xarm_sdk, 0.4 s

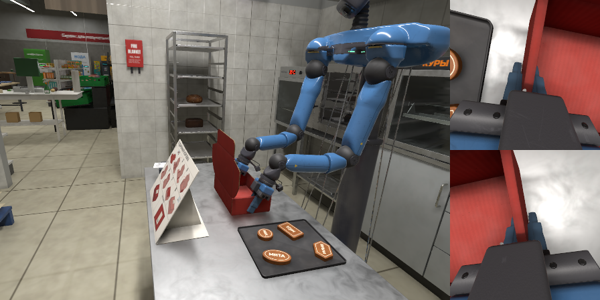R 600 -54 847, 48 1 -88, 3 -100 0, 13. L 592 201 847, 49 2 -87, 3 -100 0, 13. Base. Camera 974 1094 1398, -27 -92 -30, -96 27 4
right.set_servo_cartesian([600.5, -54.3, 846.6, 179.9, -28.5, 1.8])
right.set_gripper_position(121)
left.set_servo_cartesian([591.6, 200.6, 847.1, -179.9, -29.4, 1.8])
left.set_gripper_position(120)
base.move(0.0, 0.0, 0.0)

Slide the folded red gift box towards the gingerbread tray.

right.set_servo_cartesian([597.8, -54.7, 827.2, 180.3, -28.9, 1.6])
right.set_gripper_position(1)
left.set_servo_cartesian([589.1, 200.3, 826.8, -179.9, -29.2, 1.9])
left.set_gripper_position(3)
base.move(-0.4, 0.0, 0.0)
